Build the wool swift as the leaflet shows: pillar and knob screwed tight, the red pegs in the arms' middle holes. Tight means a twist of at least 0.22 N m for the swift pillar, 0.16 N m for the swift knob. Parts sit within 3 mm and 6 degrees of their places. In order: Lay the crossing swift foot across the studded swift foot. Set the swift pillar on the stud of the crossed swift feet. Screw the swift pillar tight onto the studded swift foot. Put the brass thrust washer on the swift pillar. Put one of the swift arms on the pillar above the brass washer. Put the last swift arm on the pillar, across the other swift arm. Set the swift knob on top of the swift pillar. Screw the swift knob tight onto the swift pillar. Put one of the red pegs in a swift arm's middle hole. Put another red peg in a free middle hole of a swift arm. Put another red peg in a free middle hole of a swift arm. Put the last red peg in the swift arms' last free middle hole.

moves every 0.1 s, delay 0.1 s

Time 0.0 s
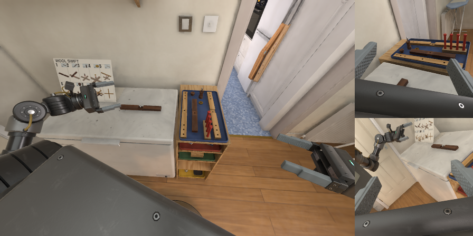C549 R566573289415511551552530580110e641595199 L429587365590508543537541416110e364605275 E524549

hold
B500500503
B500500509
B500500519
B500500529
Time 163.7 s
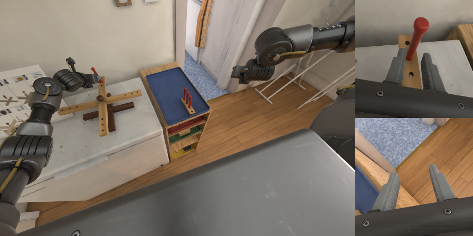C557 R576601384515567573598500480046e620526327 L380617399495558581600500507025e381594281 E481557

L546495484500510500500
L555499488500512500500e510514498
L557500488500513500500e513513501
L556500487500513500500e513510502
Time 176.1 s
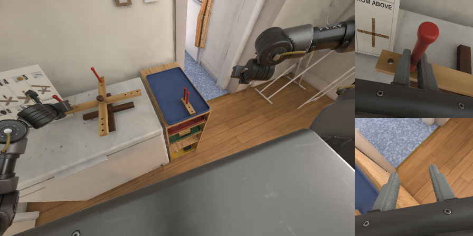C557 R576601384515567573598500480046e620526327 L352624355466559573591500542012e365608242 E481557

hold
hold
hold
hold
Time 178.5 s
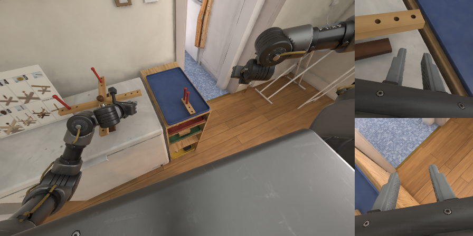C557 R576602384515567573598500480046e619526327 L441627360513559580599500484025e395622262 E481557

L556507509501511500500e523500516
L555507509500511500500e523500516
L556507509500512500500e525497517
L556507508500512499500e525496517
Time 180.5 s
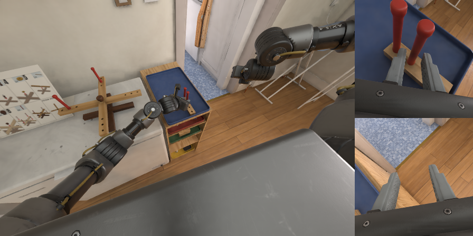C557 R576602384515567573598500480046e619526327 L512643378547559566581501442025e434613286 E481557

L503504505
hold
hold
hold
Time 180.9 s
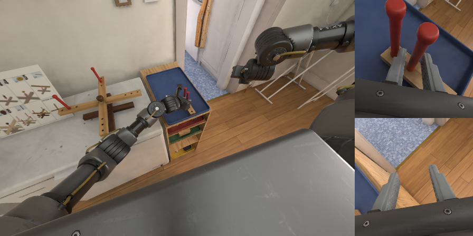C557 R576601384515567573598500480046e619526327 L514645381547559566581501442025e437611288 E481557

L499500500500500500475
hold
L500500500
hold
hold
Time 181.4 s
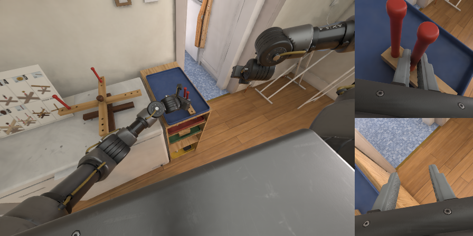C557 R576601384515567573598500480046e619526327 L514645381547559566581501442012e436611288 E481557

hold
L500490500
L499480499
L495474496
L489473492500499500500e491503497
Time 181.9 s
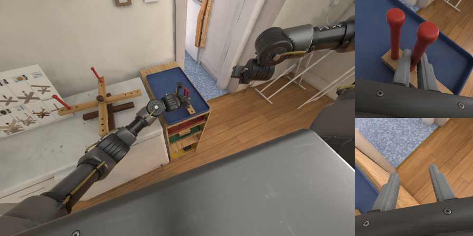C557 R576601384515567573598500480046e619526327 L514641380547559566581501442012e436611289 E481557

L480470485500497499500
L471469478500495500500
L466469475500494500500
L463470477499495500500
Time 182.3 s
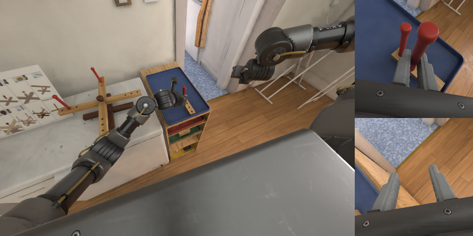C557 R576602384515567573598500480046e619526327 L506628374544558568584500445012e429613286 E481557

L458476481499495500500e491510489
L454481486499494500500e492508490
L450487490499494500500e487505493
L448492494500494501500e481501496
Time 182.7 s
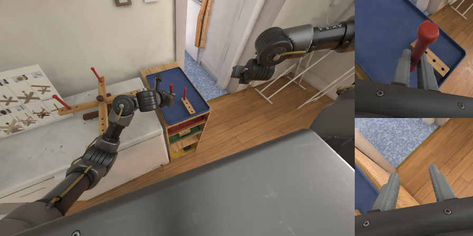C557 R576601384515567573598500480046e619526327 L489617366539558571588500452012e423618281 E481557

L446497498500494501500e476500495
L446499503499495500500e465494496
L446500507499495500500e457489495
L448501511500494500500e462490494
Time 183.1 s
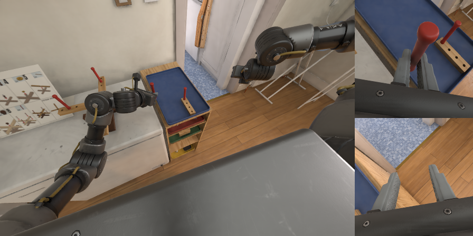C557 R576601384515567573598500480046e619526327 L466615365532558574592500460012e412617279 E481557

L449500517500494500500e471492495
L453500523500495500500e479492498
L456500528500495500500e484490501
L461503530500495500500
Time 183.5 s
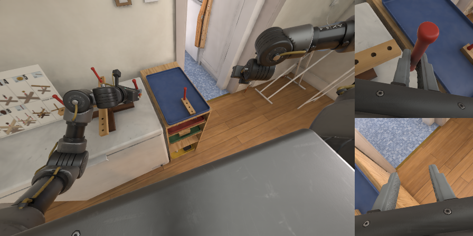C557 R576601384515567573598500480046e620526327 L445615372526559576595500467012e399613277 E481557

L471508524501496500500
L482512515501497500500
L492509506
hold
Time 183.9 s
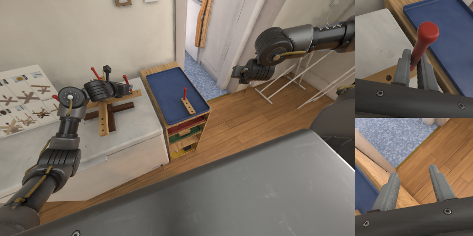C557 R576601384515567573598500480046e620526327 L432618382522559578596500473012e395610277 E481557

hold
hold
hold
hold
L500501500
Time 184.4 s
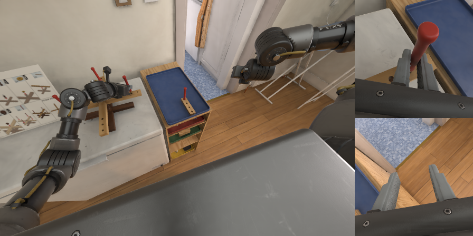C557 R576601384515567573598500480046e620526327 L431619383522558578596500473012e395611277 E481557

L500502499499500501500
L500503499
L500502500
L501503500499500500500
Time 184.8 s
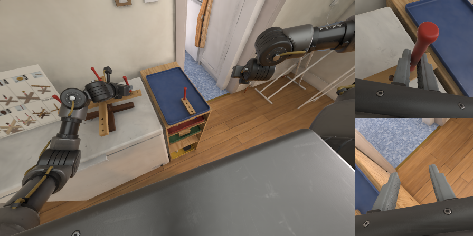C557 R576601384515567573598500480046e619526327 L431620383521559578596501473012e395611277 E481557

hold
L500502500
L499502499
L499502499
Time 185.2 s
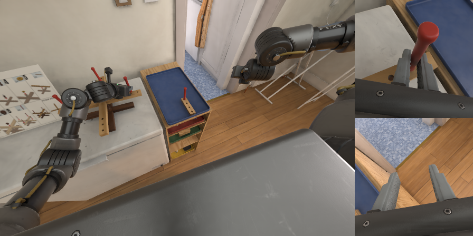C557 R576601384515567573598500480046e619526327 L431621383521560577596500473012e395611277 E481557

L499501500
L500502500
L500503500
L500504500
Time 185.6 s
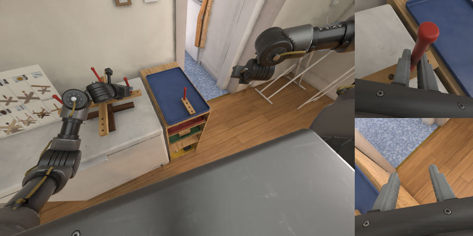C557 R576601384515567573598500480046e620526327 L431622382521560577596500473012e395611277 E481557

L500504500
L500504500
L500504500
L500503499
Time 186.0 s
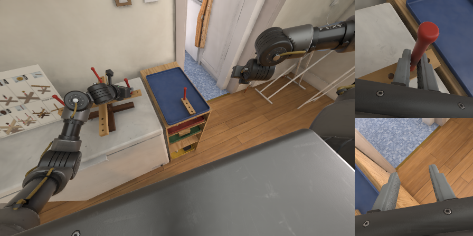C557 R576601384515567573598500480046e619526327 L431623383521560577596500473012e395612276 E481557

L500502499
L500502500
hold
hold
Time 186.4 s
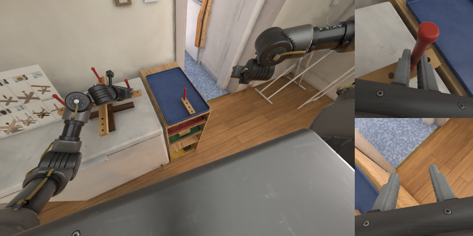C557 R576601384515567573598500480046e619526327 L431624383521560577596500473012e395612275 E481557

hold
L500500499500500500514
L500500499500500500513
hold
hold
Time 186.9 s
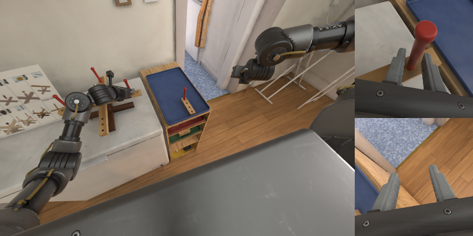C557 R576601384515567573598500480046e619526327 L431625382521560577596500473026e395612275 E481557

hold
hold
hold
hold
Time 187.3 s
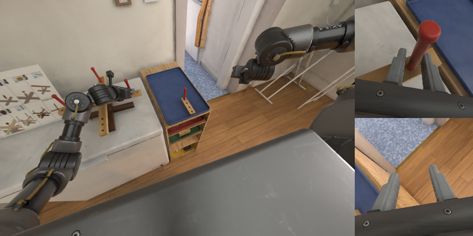C557 R576601384515567573598500480046e619526327 L431625382521560577596500473025e395612275 E481557

hold
hold
hold
L498491491
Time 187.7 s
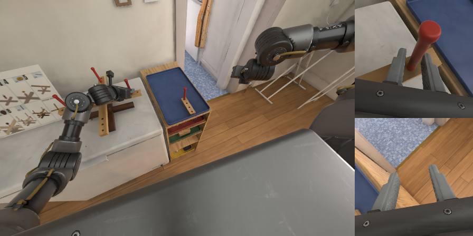C557 R576601384515567573598500480046e619526327 L431625382521560577596500473025e395612275 E481557

L496483481
L499480475500501500500e495501495
L508483476500502500500
L527495487500504500500
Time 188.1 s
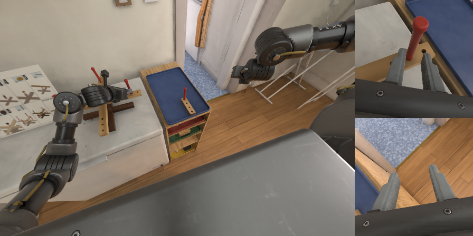C557 R576601384515567573598500480046e620526327 L431618374522560577596500472025e393612274 E481557

L545507500500506500500
L554514505500507500500e528510507
L554515505500507500500e530510507
L553514504500507499500e528508506
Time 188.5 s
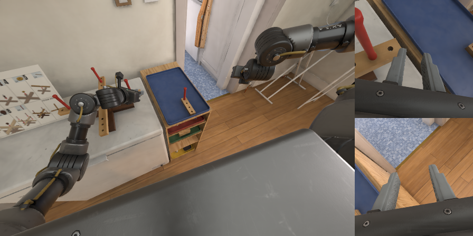C557 R576602384515567573598500480046e619526327 L450621374528560575593501464025e400615275 E481557

L552513504500508499500e526505506
L552514504501507500500e526503506
L553514505501507500500e526502507
L553514505500507499500e526500508
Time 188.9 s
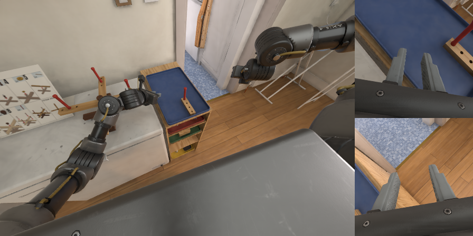C557 R576601384515567573598500480046e620526327 L473627376536559572589500454025e412617278 E481557

L552514505500507499500e527498509
L551514505501507500500e527496509
L548513505501507500500e526495510
L538513507e523494509
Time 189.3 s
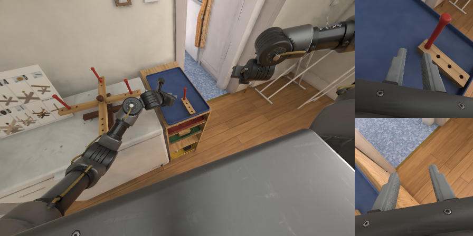C557 R576601384515567573598500480046e619526327 L495634378544559567584500445025e424616282 E481557

L526512508500503500500e518494507
L512507506e509496504
L503502502e502499501
hold
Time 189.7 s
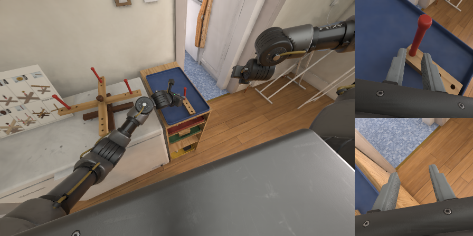C557 R576601384515567573598500480046e619526327 L504638381547559566581500442025e432614285 E481557

hold
L505505506
L511511512500500499500
L513512515
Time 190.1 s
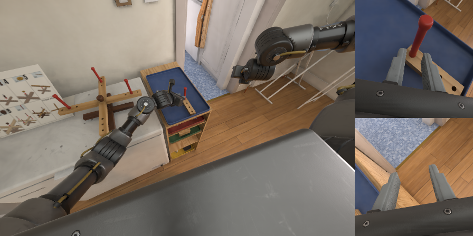C557 R576601384515567573598500480046e620526328 L506639383547559566581500442025e433613286 E481557

L510511514
L509510511
L507509508e506488509
L504504505
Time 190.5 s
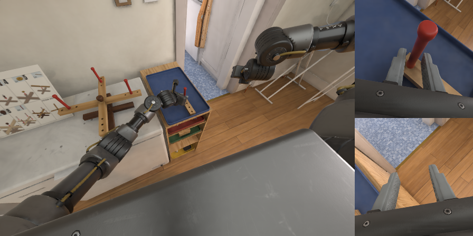C557 R576601384515567573598500480046e619526327 L511644388548559566581499442025e439609290 E481557

L500501502
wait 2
L500500500500500500475
L500500500
hold
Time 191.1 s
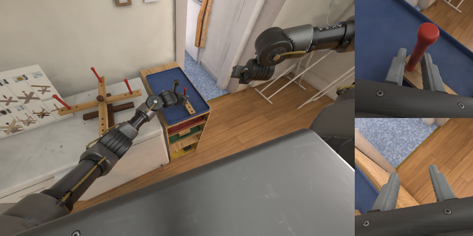C557 R576601384515567573598500480046e619526327 L511645389547559566581499442025e439607292 E481557

hold
hold
hold
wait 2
L499490500
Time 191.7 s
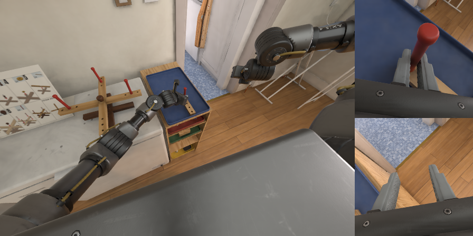C557 R576601384515567573598500480046e619526327 L511645389547559566581499442012e439607292 E481557

L498480499
L489476494
L478479487
L466484480
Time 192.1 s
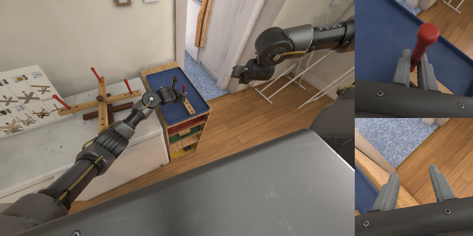C557 R576602384515567573598500480046e619526327 L508637387547559566582500442012e436607292 E481557

L456488475e461518481
L451490473e460517478
L451491472e460513478
L452491472e461509479
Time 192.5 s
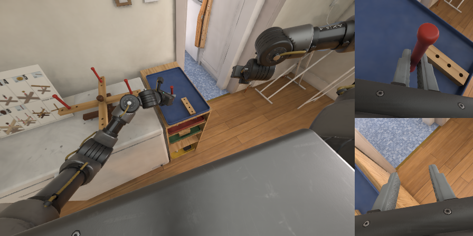C557 R576601384515567573598500480046e620526327 L489632376547558566582500442012e420613285 E481557

L452491472e461506479
L450490472e460502479
L451490472
L451491472
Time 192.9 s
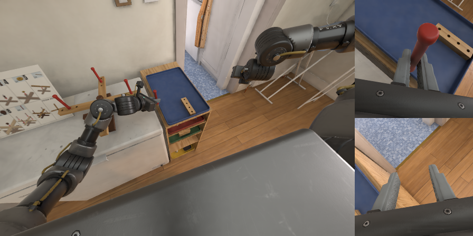C557 R576602384515567573598500480046e619526327 L468627365547558566582500442012e403616275 E481557

L452491472
L452490472
L451490472
L451490472e463491469
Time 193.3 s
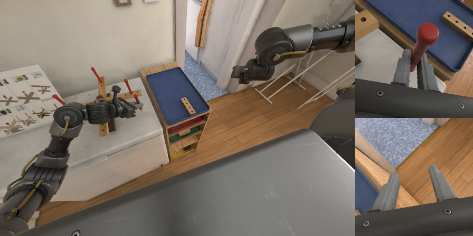C557 R576602384515567573598500480046e620526327 L448623353547559566582500442012e385614265 E481557

L451490471
L451490471
L451490472
L452491472
